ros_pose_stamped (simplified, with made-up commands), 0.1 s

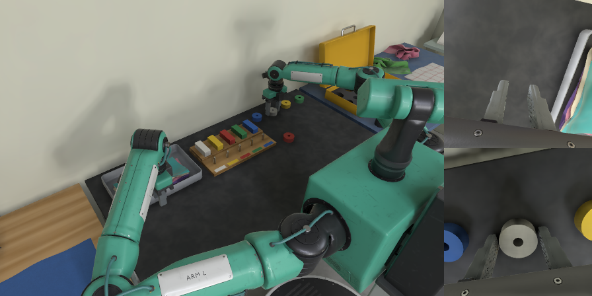R 736 -334 868, 0 0 -100, -1 -100 0, 53. L 460 399 1015, 1 0 -100, 100 0 1, 26. Base. Camera -149 629 1748, 60 -45 -65, -60 -80 0
right_pose: {position: {x: 0.7364, y: -0.3338, z: 0.8678}, orientation: {x: -1.000, y: 0.004, z: 0.001, w: 0.002}}
right_gripper: {position: 0.0530}
left_pose: {position: {x: 0.4596, y: 0.3994, z: 1.0152}, orientation: {x: 0.709, y: 0.705, z: 0.002, w: 0.004}}
left_gripper: {position: 0.0261}
base: {forward: 0.0000, left: 0.0000, turn_left: 0.000}

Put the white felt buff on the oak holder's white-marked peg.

right_pose: {position: {x: 0.7365, y: -0.3339, z: 0.8679}, orientation: {x: -1.000, y: 0.004, z: 0.002, w: 0.002}}
right_gripper: {position: 0.0470}
left_pose: {position: {x: 0.4597, y: 0.3993, z: 1.0153}, orientation: {x: 0.709, y: 0.705, z: 0.002, w: 0.005}}
